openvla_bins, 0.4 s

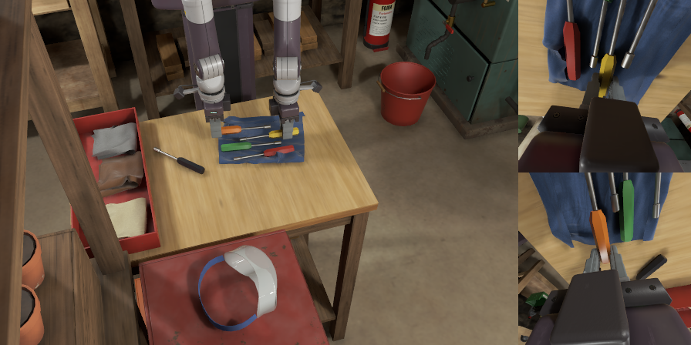R -121 -121 1515, 2 67 74, 12 74 -66, 22. L 77 -118 1524, 3 67 74, -19 -72 67, 22. Base. Camera 1874, -3 -68 -74

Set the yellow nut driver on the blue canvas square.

129 128 128 128 129 129 1 146 119 111 128 135 136 1 128 128 128
